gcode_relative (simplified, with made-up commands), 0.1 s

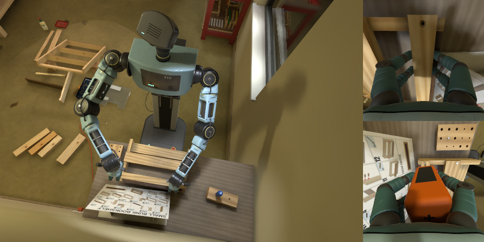R 547 -159 243, 1 -5 -100, -100 -1 -1, 35, tips 19 -21 128, 19 30 130, -19 -2 121, -19 -12 127. L 542 163 79, -2 -2 -100, 100 -1 -2, 30, tips 19 22 130, 19 -25 130, -19 -24 130, -19 22 130. Base. Camera 715 126 1441, -41 1 -91, -15 99 8

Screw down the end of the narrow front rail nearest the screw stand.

T1 G91 G1 X0.2 Y0.4 Z-1.0 A0.0 B0.0 C0.0 S19.1
T2 G91 G1 X0.0 Y0.0 Z0.0 A0.0 B0.0 C0.0 S15.7
